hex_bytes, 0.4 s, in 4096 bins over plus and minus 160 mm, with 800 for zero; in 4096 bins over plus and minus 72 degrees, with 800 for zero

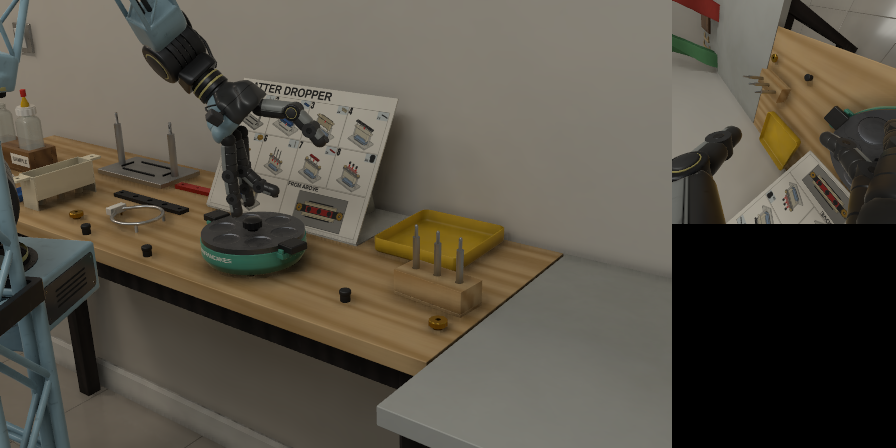R -92 425 1387, 70 68 -21, -67 73 16, 106, tips 0 -70 176, 30 124 157, 0 60 178, -30 124 157. Camera 636, -1 36 93, 100 3 0

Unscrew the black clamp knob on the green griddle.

7B186477C6FB7CBC288088008867FC8008008008007477FF800800800
